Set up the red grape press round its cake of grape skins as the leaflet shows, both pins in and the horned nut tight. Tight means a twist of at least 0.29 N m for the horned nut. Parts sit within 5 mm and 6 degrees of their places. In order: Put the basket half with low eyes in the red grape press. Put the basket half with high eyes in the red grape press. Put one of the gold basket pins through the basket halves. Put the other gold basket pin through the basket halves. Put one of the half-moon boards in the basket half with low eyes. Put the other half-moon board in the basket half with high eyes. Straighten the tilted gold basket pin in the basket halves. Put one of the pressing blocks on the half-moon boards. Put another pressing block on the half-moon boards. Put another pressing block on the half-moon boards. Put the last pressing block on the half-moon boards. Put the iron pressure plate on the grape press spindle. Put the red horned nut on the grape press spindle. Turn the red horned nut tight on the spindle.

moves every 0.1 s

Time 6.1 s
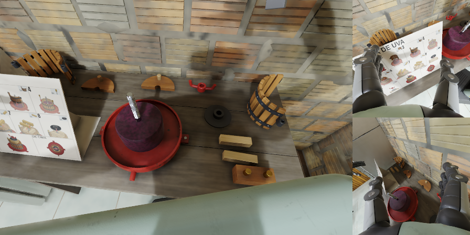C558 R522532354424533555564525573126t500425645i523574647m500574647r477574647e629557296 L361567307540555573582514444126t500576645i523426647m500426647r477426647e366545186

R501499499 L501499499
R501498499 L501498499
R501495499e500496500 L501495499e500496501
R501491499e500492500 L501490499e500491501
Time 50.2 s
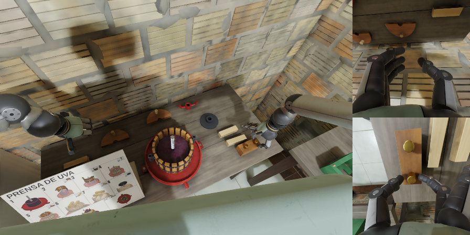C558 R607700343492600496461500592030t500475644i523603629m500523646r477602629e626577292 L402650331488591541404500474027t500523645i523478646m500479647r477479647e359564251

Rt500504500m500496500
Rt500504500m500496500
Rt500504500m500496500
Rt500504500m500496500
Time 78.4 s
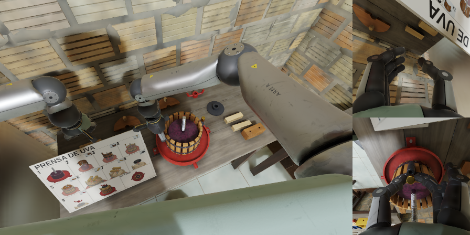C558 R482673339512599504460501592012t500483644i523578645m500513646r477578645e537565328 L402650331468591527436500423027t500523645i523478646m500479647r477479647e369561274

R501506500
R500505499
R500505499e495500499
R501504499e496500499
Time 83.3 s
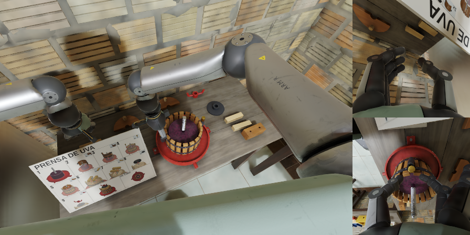C558 R483662339511599505458500591034t500473645i523603629m500525646r477599632e541559330 L402650331468591527436500423027t500523645i523478646m500479647r477479647e369561273

R537471493502489500500r500502498e532462507
R548480491502487500500e543472505
R551485491502486501500r500502498
R552488490502485500500
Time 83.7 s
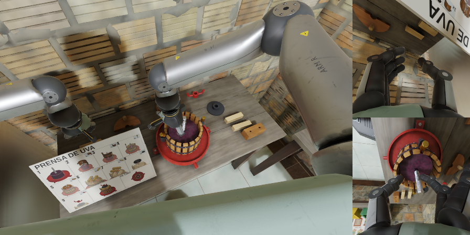C558 R501652336509599511441496581034t500473645i523603629m500525646r477598634e559546332 L402650331468591527436500423027t500523645i523478646m500479647r477479647e369561274

R550489491503486499500r500505495
R550490491503486499500e548487492
R550489492503486499500e551487488
R550489495503486499500e552489484
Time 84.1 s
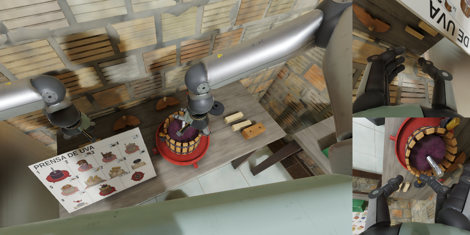C558 R523647333506598518425493566034t500473645i523603629m500525646r477598633e581540329 L401649331468591527436500423027t500523645i523478646m500479647r477479647e369561273

R550489500504486499500e556495479
R550490505504486499500e558500473
R550490509504486498500
R549489513504485498500
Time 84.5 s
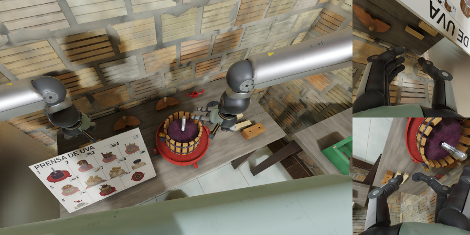C558 R545643336503597525412491547034t500473645i523603629m500525646r477598633e607539317 L401650331468591527436500423027t500523645i523478646m500479647r477479647e368561273

R546489516504485497500
R545489519505486497500
R543490522505486497500
R544490523505485496500
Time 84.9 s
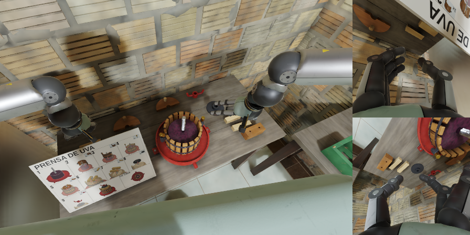C558 R565639345501595532404492526034t500473645i523603629m500525646r477598633e628542297 L401650331468591527436500423027t500523645i523478646m500479647r477479647e368561274

R543490524505485496500
R543491525505486496500
R542491525506486496500
R536495520505487496500
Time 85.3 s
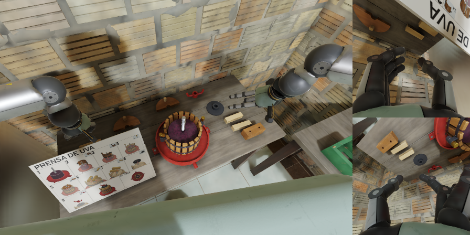C558 R584635356498592539400496505034t500473645i523603629m500525646r477598633e638546280 L401650331468591527436500423027t500523645i523478646m500479647r477479647e368561274

R527501515504489496500
R515503508503493497500
R506501502
hold
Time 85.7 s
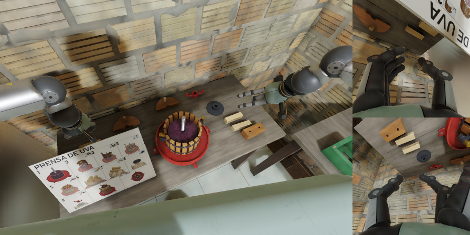C558 R592635361497591542400500493034t500473645i523603629m500525646r477598633e640549275 L401650331468591527436500423027t500523645i523478646m500479647r477479647e368561274

hold
hold
hold
R499499499
R497499499
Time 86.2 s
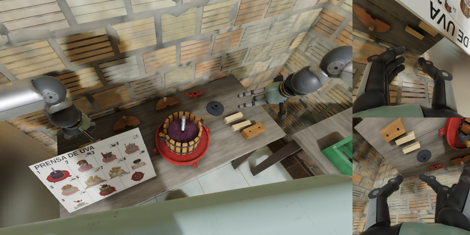C558 R592635361498591542400500494034t500473645i523603629m500525646r477598633e640549275 L401650331468591527436500423027t500523645i523478646m500479647r477479647e368561274

hold
hold
hold
B501499498
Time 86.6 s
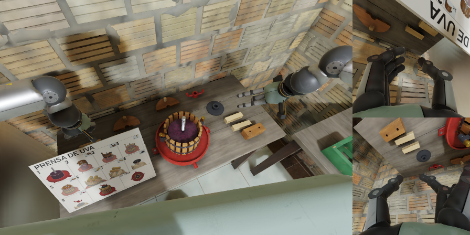C558 R591635361498591542400500494034t500473645i523603629m500525646r477598633e640548276 L401650331468591527436500423027t500523645i523478646m500479647r477479647e368561274

B508493490
B519483477
B530473463
B537466453
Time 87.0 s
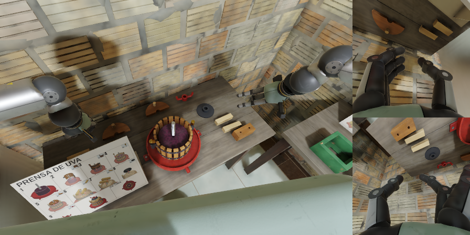C557 R592634362498590543400501494034t500473645i523603629m500525646r477598633e639548279 L402650333468591528436501423027t500523645i523478646m500479647r477479647e368561271

B541462448
B541462449
B537466453
B530473462
